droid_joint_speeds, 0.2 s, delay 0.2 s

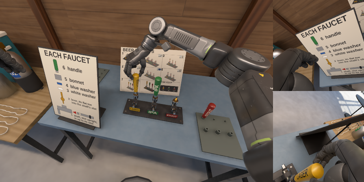R joints 91 28 -82 68 120 -79 -60, 522 -84 261, 0 -1 -100, -15 99 -1, 25, tips 14 28 123, 24 69 125, 6 68 124, -10 40 65, -21 39 58. L joints 89 61 -36 127 87 -115 57, 342 270 423, 0 0 -100, -100 0 0, 96, tips 15 12 123, 21 -106 124, 4 -106 125, -13 -107 122, -28 -104 102. Torso joints 384. Base. Head -9 45. Camera 74 -11 618, 69 -11 -72, -16 -99 0

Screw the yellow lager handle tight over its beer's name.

[0.35, 0.18, -0.46, 0.67, -0.98, 0.57, 2.24, 0.91, -0.002, -0.009, 0.009, 0.001, -0.011, -0.001, 0.000, 0.000, 0.004, 0.000, 0.000, -0.006, 0.000, 0.000, 0.000, 0.00, -0.01, -0.01, -0.01, -0.01, 0.00, 0.00, 0.00, 0.000, 0.000, 0.000, 0.000, 0.000, 0.000, 0.000, 0.000, 0.000, 0.000, 0.000, 0.000, 0.000, 0.000, 0.000, -0.001, 0.000, 0.000, 0.00, 0.00, 0.00]
